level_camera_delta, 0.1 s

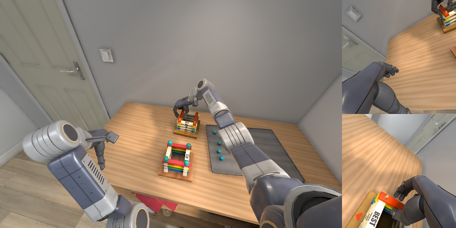R 61 521 612, 0 100 0, -95 0 33, 24, tips 14 27 124, 24 66 125, 6 66 125, -10 41 61, -22 40 55. L -243 422 288, 0 100 0, 13 0 -99, 96, tips 15 12 123, 21 -106 124, 4 -106 125, -13 -107 122, -28 -104 102. Base. Camera 625, 0 64 77, 100 0 0

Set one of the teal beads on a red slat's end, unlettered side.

R500500500500500500501t500500500i500500500m500501500r500500503l500500502 L500500500 B500500500
